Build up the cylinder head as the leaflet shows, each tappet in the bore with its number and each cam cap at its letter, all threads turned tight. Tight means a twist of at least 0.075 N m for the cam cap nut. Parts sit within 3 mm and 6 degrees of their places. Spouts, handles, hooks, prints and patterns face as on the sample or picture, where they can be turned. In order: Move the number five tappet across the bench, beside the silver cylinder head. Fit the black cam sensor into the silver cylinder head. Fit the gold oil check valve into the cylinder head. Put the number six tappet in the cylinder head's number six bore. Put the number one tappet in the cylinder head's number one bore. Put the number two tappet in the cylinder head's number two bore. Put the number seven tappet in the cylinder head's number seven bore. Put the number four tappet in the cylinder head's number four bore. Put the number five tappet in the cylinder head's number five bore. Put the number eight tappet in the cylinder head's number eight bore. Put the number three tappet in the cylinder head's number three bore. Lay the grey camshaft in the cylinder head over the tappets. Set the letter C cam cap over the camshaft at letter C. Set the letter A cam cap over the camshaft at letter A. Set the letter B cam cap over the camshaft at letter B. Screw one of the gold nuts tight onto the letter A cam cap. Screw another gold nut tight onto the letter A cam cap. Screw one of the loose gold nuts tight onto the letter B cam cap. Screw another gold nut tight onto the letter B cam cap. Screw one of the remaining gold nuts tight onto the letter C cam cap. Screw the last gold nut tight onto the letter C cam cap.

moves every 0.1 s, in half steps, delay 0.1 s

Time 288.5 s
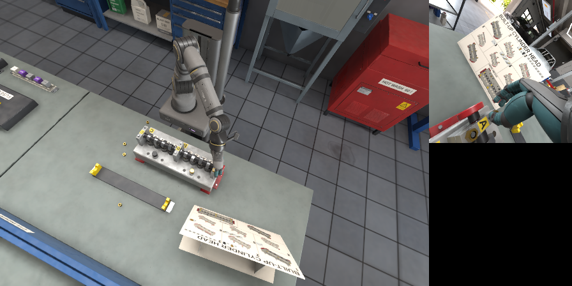C560 R518701330500600500497500400019t513524604i520554605m505556605e483628423

R476492504
hold
hold
hold
R488484497500504500500t500497500i500503500m500503500
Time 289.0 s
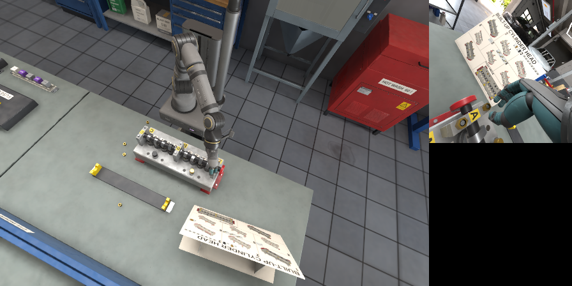C560 R515700331500600500497500400018t513524604i520554605m505555605e482627425

R472472493500510500500
R443478484500524500500
R416500475500536500500
R395522469500546500500
R386536465500548500500
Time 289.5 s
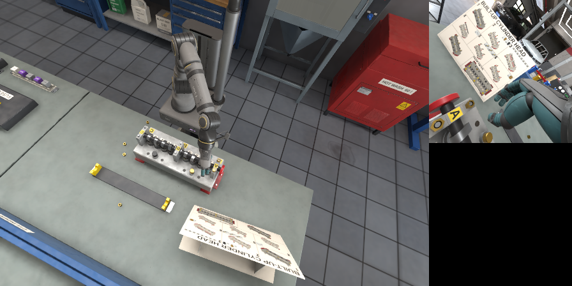C560 R502698327500600500479500402024t513521604i520557605m505558605e481627424

R380542464500548500500
R375548464500546500500
R373550463500544500500
R373550463500542500500
R373550463499538502500
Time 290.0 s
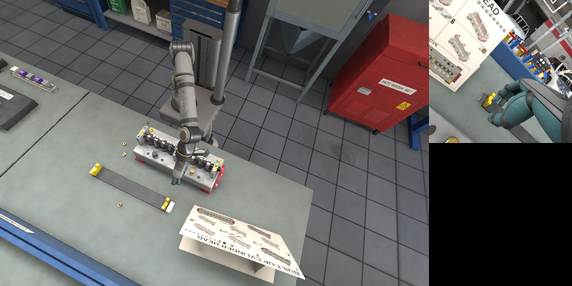C560 R476708319501600501447501415024t513521604i520557605m505558605e479631415

R372550463499534502500
R373550463499530502500
R372548463500526500500
R372548463498522499500
R372548463498518499500
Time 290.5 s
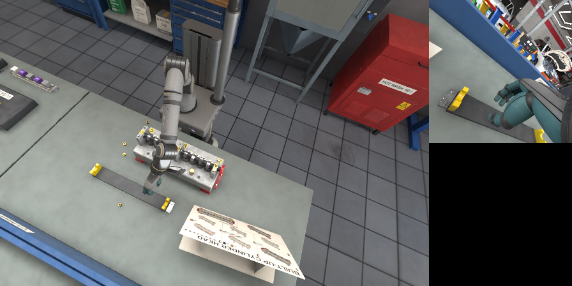C560 R452718312500600501431501428024t513521604i520557605m505558605e476636404

R372550465497514501500
R374552466499510502500
R379554466499508502500
R385556467
R407550473
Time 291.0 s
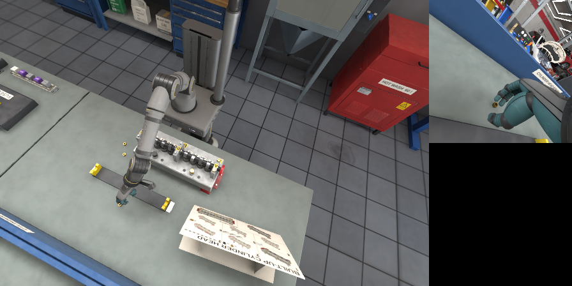C560 R424729304500600501424500435024t513521604i520557605m505558605e465648392

R430542480498502499500
R460524490
hold
R496502500
hold
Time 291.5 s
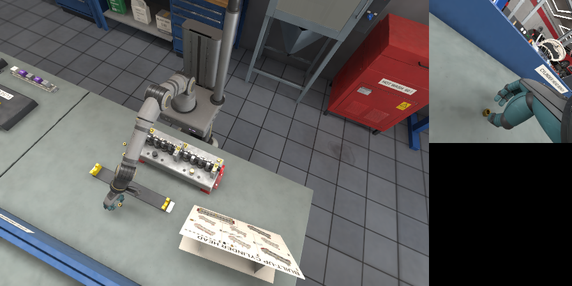C560 R413736301500600500423500436024t513521604i520557605m505558605e457659387

hold
hold
hold
R502498501
hold
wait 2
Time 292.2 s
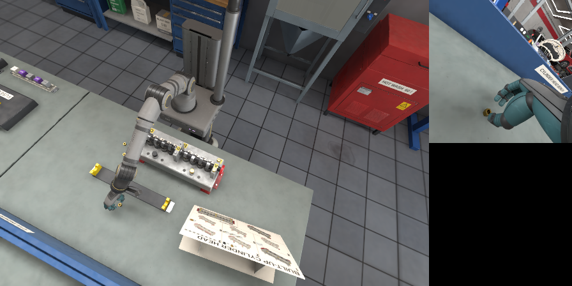C560 R413736301500600500423500436024t513521604i520557605m505558605e458659387

R499516502500498500500
R499532502
R499542502
R499538502500498500500
R500526500
hold
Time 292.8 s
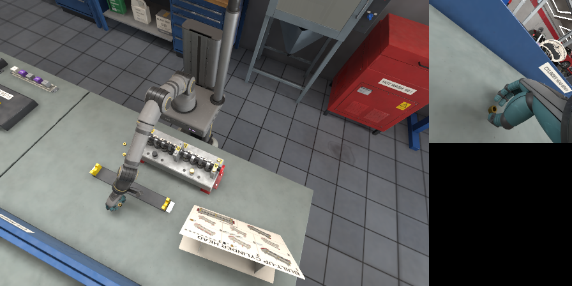C560 R413743301500600500424500435024t513521604i520557605m505558605e457662385

hold
hold
Rt500502500i500498500m500497500
Rt500505500i500496500m500495500
hold
Rt500504500i500496500m500495500
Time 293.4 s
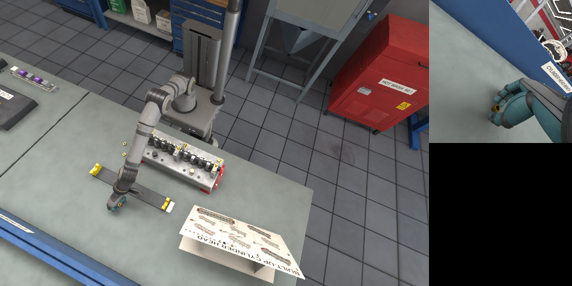C560 R413744301500600500424500435017t513525604i520554605m505554605e457662385

Rt500503500i500496500m500495500
Rt500503500i500496500m500495500
Rt500503500i500496500m500495500
Rt500499500i500496500m500499500
Ri500496500
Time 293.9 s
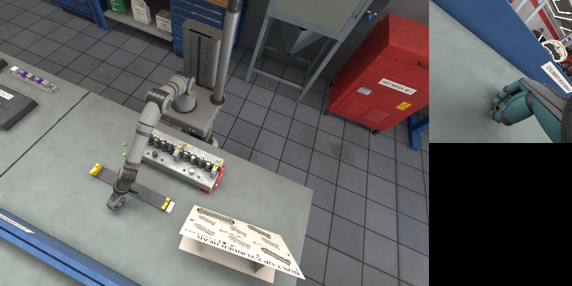C560 R413744301500600500424500435010t513527605i520549605m505549606e457662385

R499496502i500495500m500501499
R499480502i500495500
R499462502t500501500m500499500
R497452501t500505499i499499499m500497499
R499454502
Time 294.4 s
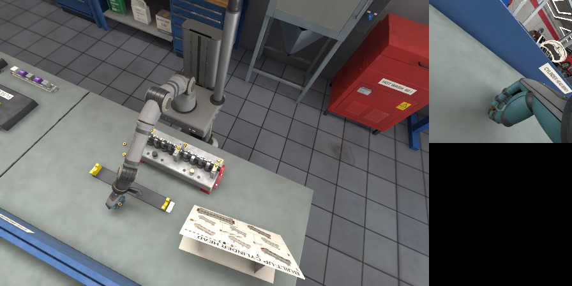C560 R413739301500600500424500435007t513527604i520543605m505549605e457659387

R500468500t500504500i500499500m500496500
Rt500503501m500496501
Rt500503501
Rt500504500m500496500
Rt500506500i500499500
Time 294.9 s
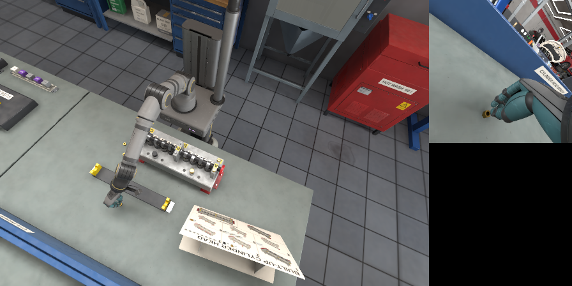C560 R413735301500600500424500435000t513532605i520542605m505544606e458658388

R497500501t500503499i499499500m500498499 B499500500
Rt500504498i499497499m500498499 B491500500
Rt500505498m500497499 B476500500
B460500500
Rt500504499 B449500500
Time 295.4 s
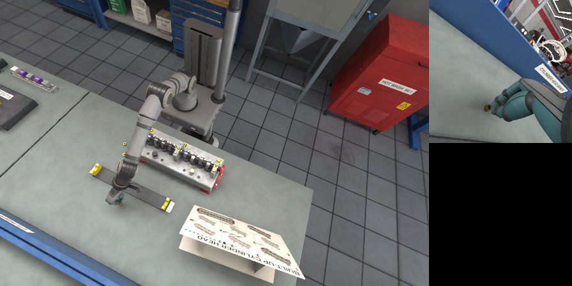C560 R417735308500600500424500435000t513534604i520541605m506541605e461658395

B447500500
B453500499
B465500499
R497502496 B482500500
hold
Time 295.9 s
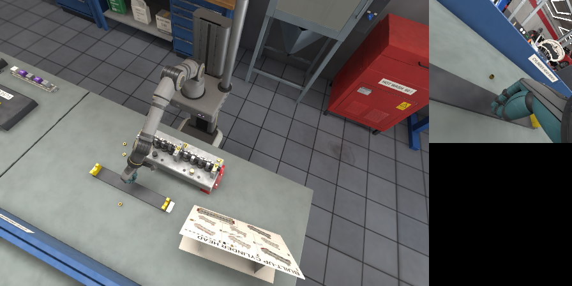C560 R426735328500600500424500435000t513534604i520541605m506541605e470658414

hold
hold
hold
hold
hold
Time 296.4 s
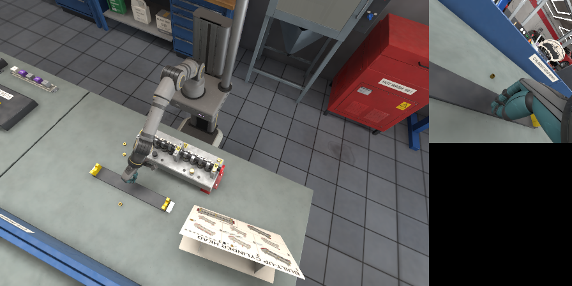C560 R425735327500600500424500435000t513534604i520541605m506541605e470658414

R514482507500498500500
R531462515500496500500
R554436526500492500500
R569422536500490500500
R583412540500488500500
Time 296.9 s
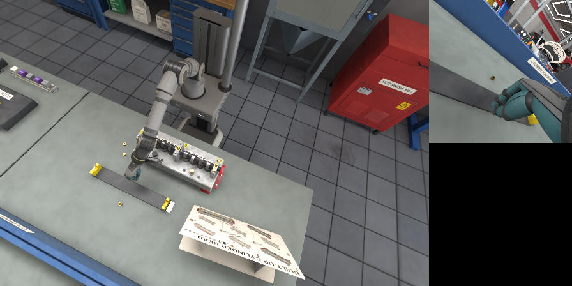C560 R433726331500600500427500432000t513534604i520541605m506541605e474649419

R589412545500486500500
R592412544501486498500
R594414545503486499500
R595416546503486499500
R597420547502486501500
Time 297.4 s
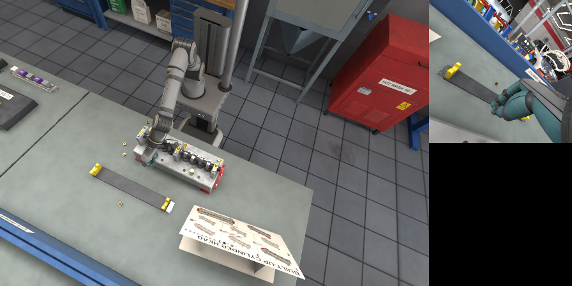C560 R453708340500600500434500425000t513534604i520541605m506541605e483634434

R598434550500486500500
R597450547501486498500
R583480540501488498500
R563502530503490499500
R536512517
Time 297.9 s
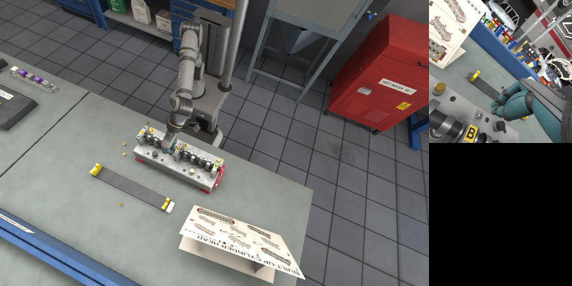C560 R472699349500600500442500419000t513534604i520541605m506541605e488628447

hold
hold
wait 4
R496500498
hold
hold
